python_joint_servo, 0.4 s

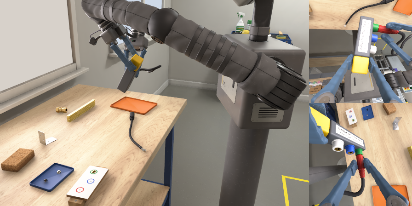R joints 94 64 -74 117 -99 94 -36, 472 -199 270, 14 47 -87, 90 -44 -9, 20. L joints 117 -11 -112 42 -92 155 -37, 455 -87 345, -56 4 -83, -38 -90 22, 43. Camera 429 963 619, -5 -92 -39, -100 4 2
right.servo_j([1.635, 1.112, -1.286, 2.036, -1.722, 1.647, -0.628])
right.gripper.move(0.020)
left.servo_j([2.043, -0.199, -1.953, 0.740, -1.611, 2.707, -0.643])
left.gripper.move(0.043)

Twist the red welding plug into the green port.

right.servo_j([1.588, 1.063, -1.289, 1.839, -1.554, 1.754, -0.651])
right.gripper.move(0.000)
left.servo_j([2.042, -0.197, -1.948, 0.740, -1.607, 2.705, -0.646])
left.gripper.move(0.033)
